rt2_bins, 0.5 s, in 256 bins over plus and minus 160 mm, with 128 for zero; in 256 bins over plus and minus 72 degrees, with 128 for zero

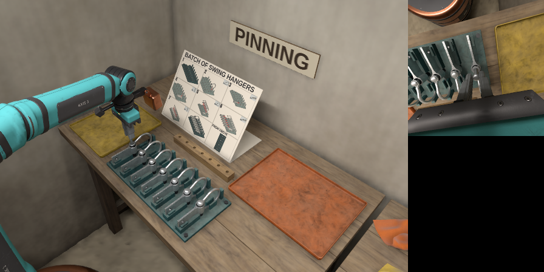R 534 282 123, 0 2 -100, -16 99 2, 16. Base. Camera 258 -609 900, 42 62 -66, 83 -56 0

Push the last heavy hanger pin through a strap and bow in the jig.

0 128 128 107 128 128 128 254 128 128 128
